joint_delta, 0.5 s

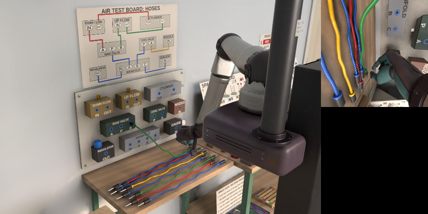R joints 36 89 13 86 -9 -48 -73, 574 -234 889, 30 -64 -71, 91 42 0, 0, tips 15 36 122, 16 56 123, 7 44 73, -10 40 65, -21 39 58. Torso joints 966. Base. Camera -405 790 1604, 71 -61 -35, -66 -75 0

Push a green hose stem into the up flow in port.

R483529501462516502496508t499494502i498507502m499500501r500500501l500500502 B500500500
